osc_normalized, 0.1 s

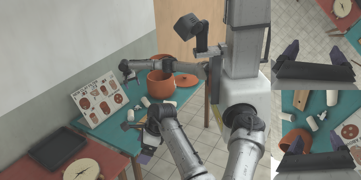R 549 -601 228, -22 -2 -98, 97 9 -22, 79. L 424 301 471, 47 0 -88, 0 -100 1, 94. Base. Camera 335 905 1086, 11 -85 -51, -99 -5 -14

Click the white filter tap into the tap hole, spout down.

[-0.002, 0.001, -0.013, 0.000, 0.000, 0.000, -0.68, -0.001, 0.001, -0.013, 0.000, 0.000, 0.000, -1.00, 0.000, 0.000, 0.000]
